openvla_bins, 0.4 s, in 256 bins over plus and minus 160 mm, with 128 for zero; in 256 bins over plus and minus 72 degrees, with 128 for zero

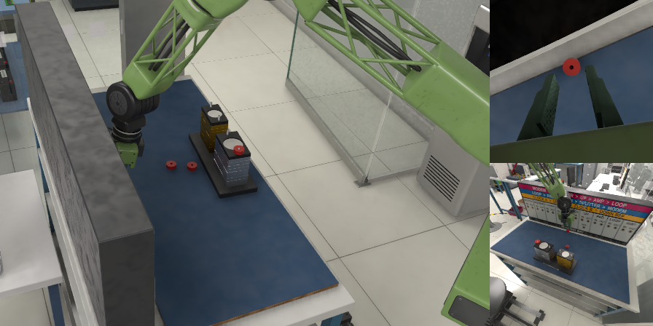R -312 47 1381, -28 78 55, -26 -62 74, 36. Base. Camera 973, 9 -78 -62

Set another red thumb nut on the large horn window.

121 148 142 128 128 128 88 128 128 128
